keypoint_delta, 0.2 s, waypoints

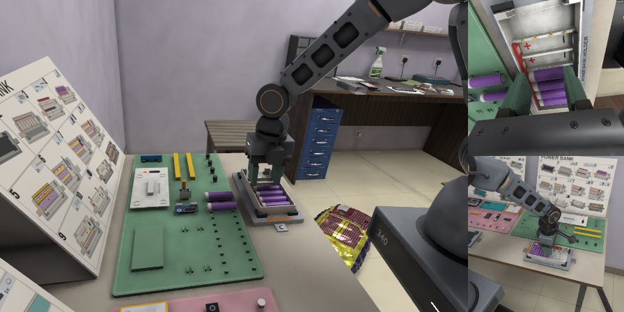R 102 336 586, 0 100 0, 97 0 22, 46. Base. Camera 1192, 4 44 90, 100 -9 0

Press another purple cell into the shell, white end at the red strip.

R439488458474500495528499509 B500500500
